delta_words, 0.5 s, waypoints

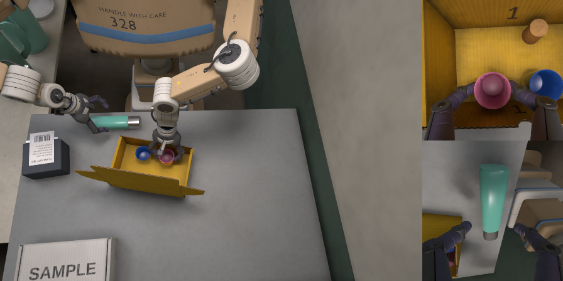R -287 875 401, 38 91 17, -9 -14 99, 69, tips 0 -43 146, 0 43 146. L -68 912 273, -4 95 -32, -99 1 15, 44, tips 0 31 146, 0 -30 146. Base. Camera 960, 9 93 35, 99 -10 0

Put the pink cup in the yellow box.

R right 0 open 1t500500500i500500500 L down 10 away 1 tipaway 0 open 2t500502500i500498500 B500500500
